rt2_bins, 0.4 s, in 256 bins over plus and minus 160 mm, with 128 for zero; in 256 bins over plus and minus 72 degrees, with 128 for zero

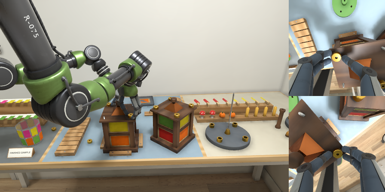R 497 -88 194, 1 -5 -100, 9 -99 5, 25, tips 0 -21 145, 12 21 146, -12 22 147. L 511 71 193, -3 5 -100, 39 -92 -6, 25, tips 0 21 145, 12 -21 147, -12 -21 146. Base. Camera -34 -633 624, 69 60 -42, 64 -77 -4

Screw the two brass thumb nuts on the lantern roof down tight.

0 127 127 127 127 128 162 198 128 127 128 128 128 128 128 128 128 129 129 127 128 128 162 199 128 129 128 128 128 128 128 127 128 128 128 128
